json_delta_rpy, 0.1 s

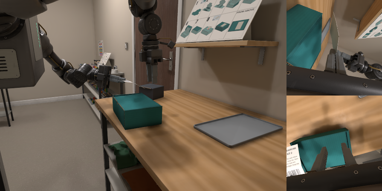R 532 -88 178, 7 -1 -100, -8 -100 0, 36. L 460 80 154, 76 -63 -14, 18 0 98, 0. Base. Camera 200 -706 297, 41 87 -26, 90 -43 0

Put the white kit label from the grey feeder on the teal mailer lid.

{"left": {"position": {"x": -5.4, "y": -21.7, "z": -1.5}, "rotation": {"roll": 0.0, "pitch": 0.0, "yaw": -1.3}}}
